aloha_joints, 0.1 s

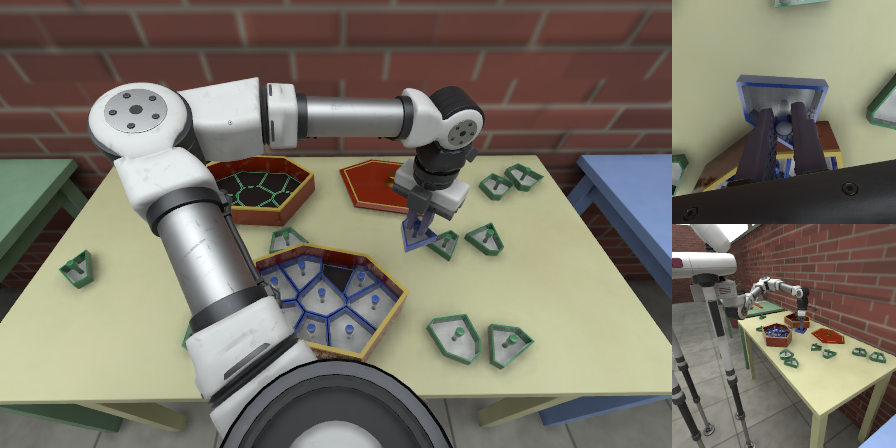R joints -40 109 87 121 72 83 -40, 617 -155 141, 0 0 -100, -64 -77 0, 14. Torso joints 616. Base. Head 0 50. Camera 247 0 583, 65 0 -76, 0 -100 0
[-0.704, 1.902, 1.510, 2.108, 1.253, 1.451, -0.705, 0.12, 0.616, 0.000, 0.000, 0.000, 0.001, 0.869]

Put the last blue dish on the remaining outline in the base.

[-0.895, 1.898, 1.472, 2.211, 1.240, 1.451, -0.918, 0.00, 0.616, 0.000, 0.000, 0.000, 0.000, 0.869]
